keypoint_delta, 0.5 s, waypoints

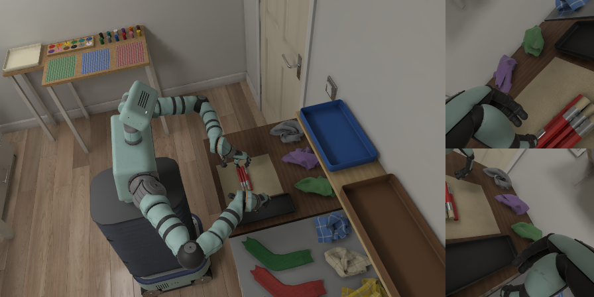R 39 1345 796, 0 100 0, 76 0 65, 28, tips 12 19 105, 18 60 106, 4 60 105. L -31 1413 1069, 0 100 0, -97 0 -24, 22, tips 12 -22 105, 18 -57 105, 3 -57 105. Base. Camera 2262, -7 76 64, 100 9 0

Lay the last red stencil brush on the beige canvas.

R499499501501500500501500500t500500500i500500500m500500500 L383549659495501494507500510t500504500i500496500m500496500
